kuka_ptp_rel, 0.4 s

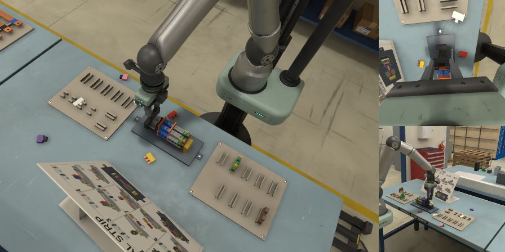R joints 44 18 20 115 -8 48 -110, 430 -202 129, 0 0 -100, -100 0 0, 37. Torso joints 472. Base. Camera 816 75 840, -48 -17 -86, -51 85 12

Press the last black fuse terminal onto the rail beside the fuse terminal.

PTP_REL {A1 -0.88, A2 1.91, A3 -0.38, A4 1.29, A5 -1.13, A6 -3.06, A7 1.44}
GRIP(0.4)
